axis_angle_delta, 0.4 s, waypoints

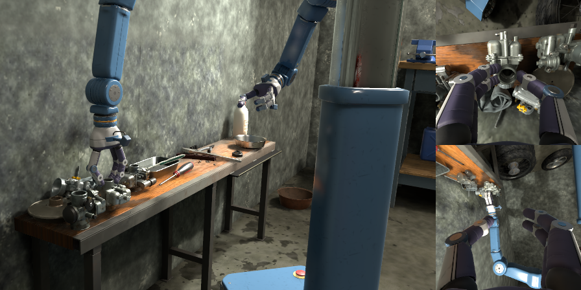R 434 31 269, -54 74 -39, -83 -55 11, 49, tips 0 -34 146, 12 32 147, -12 32 147. L 292 486 85, 0 -2 -100, -60 80 -2, 24, tips 0 21 145, 12 -20 146, -12 -20 147. Camera -862 554 460, 93 -30 -23, -30 -95 5

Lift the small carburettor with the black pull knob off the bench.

right position: 0.0 0.0 0.0; rotation: 0.41 -0.84 -0.34 0.1; gripper: 4.9; thumb: 0.0 0.0 0.0; index: 0.0 0.0 0.0; middle: 0.0 0.1 0.0
left position: 3.0 -2.3 0.2; rotation: -0.05 0.01 -1.00 10.0; gripper: 0.8; thumb: 0.0 -2.6 -1.2; index: 0.0 2.0 -0.8; middle: 0.0 2.1 -0.8
